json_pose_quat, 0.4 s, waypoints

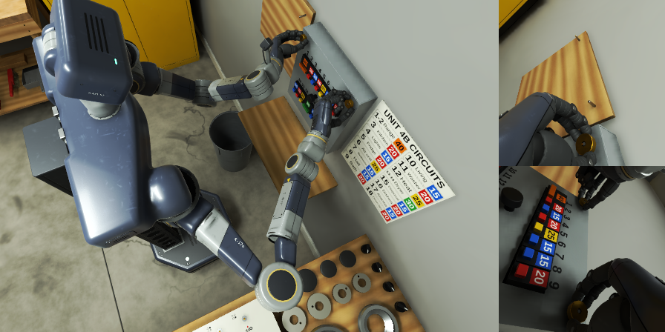R 618 -154 1332, 100 -3 0, 2 95 31, 20, tips 15 30 124, 24 64 125, 6 65 125, -10 40 65, -22 39 58. L 626 114 1334, 100 -3 -1, -3 -98 21, 19, tips 15 -32 124, 24 -65 125, 6 -66 125, -10 -40 64, -21 -39 57. Base. Camera 141 -443 1989, 20 34 -92, 90 -44 3
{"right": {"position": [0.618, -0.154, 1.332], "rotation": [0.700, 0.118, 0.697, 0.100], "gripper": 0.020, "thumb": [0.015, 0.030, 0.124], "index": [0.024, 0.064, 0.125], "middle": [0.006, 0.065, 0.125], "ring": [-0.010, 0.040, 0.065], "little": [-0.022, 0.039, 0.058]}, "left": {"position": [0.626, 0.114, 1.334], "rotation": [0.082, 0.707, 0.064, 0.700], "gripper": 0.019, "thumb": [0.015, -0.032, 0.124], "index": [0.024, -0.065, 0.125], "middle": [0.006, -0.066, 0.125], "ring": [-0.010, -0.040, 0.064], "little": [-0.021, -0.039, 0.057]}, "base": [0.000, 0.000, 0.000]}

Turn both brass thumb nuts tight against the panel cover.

{"right": {"position": [0.617, -0.156, 1.330], "rotation": [0.669, 0.249, 0.663, 0.226], "gripper": 0.004, "thumb": [0.018, 0.055, 0.114], "index": [0.021, 0.052, 0.121], "middle": [0.005, 0.052, 0.120], "ring": [-0.010, 0.040, 0.061], "little": [-0.020, 0.040, 0.055]}, "left": {"position": [0.626, 0.111, 1.332], "rotation": [-0.147, 0.689, -0.168, 0.689], "gripper": 0.004, "thumb": [0.018, -0.055, 0.115], "index": [0.022, -0.052, 0.121], "middle": [0.005, -0.052, 0.119], "ring": [-0.010, -0.040, 0.059], "little": [-0.021, -0.040, 0.054]}}
